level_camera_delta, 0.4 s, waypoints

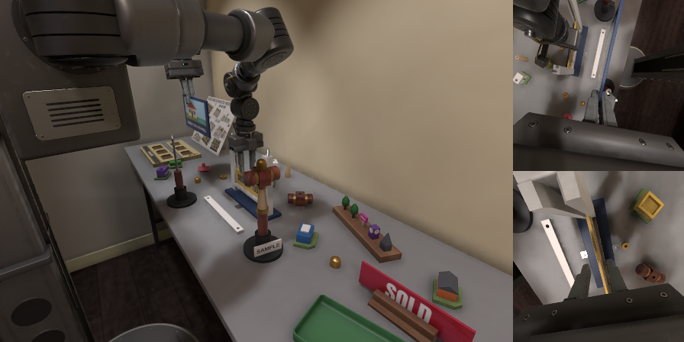R -42 355 869, 0 100 0, 84 0 54, 30. L -220 123 899, 14 97 -22, -84 0 -54, 4. Camera 489, -1 39 92, 100 3 0

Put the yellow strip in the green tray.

R500542500500500500500 L500500500500500500496
